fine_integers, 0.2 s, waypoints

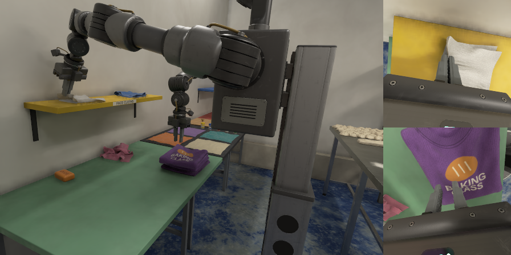R 416 -232 137, 0 0 -100, -99 12 0, 22. L 771 117 367, 43 -5 -90, -9 -100 1, 2. Base. Camera -41 779 467, 35 -91 -23, -93 -37 6
41647,-23195,13740,-20863,23455,8,2157,77078,11671,36725,30317,-1420,6973,209,0,0,0

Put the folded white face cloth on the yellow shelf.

41641,-23191,13744,-20863,23456,7,2157,76691,11941,36266,30586,-694,6754,9,-24,0,0
